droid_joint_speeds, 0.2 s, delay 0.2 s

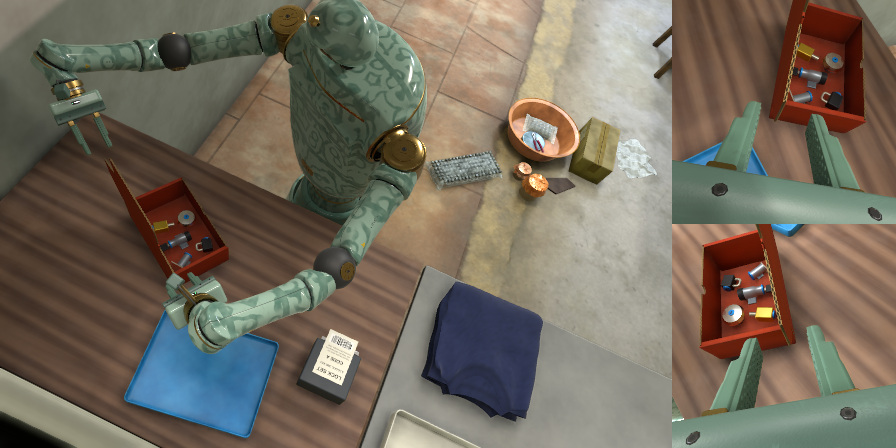R joints 83 25 -31 45 135 -126 -29, 653 -211 217, 1 77 -64, 100 -1 0, 39. L joints 86 28 -42 45 141 -120 -32, 650 206 215, -1 -76 -65, -100 0 1, 40. Torso joints 262. Base. Camera 746 609 1226, -41 -30 -86, -80 58 18

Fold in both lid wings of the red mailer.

[-0.06, -0.07, 0.01, 0.01, -0.11, 0.10, -0.07, 0.64, -0.05, -0.07, 0.00, 0.00, -0.07, 0.07, -0.07, 0.64, 0.000, 0.000, 0.000, 0.00]
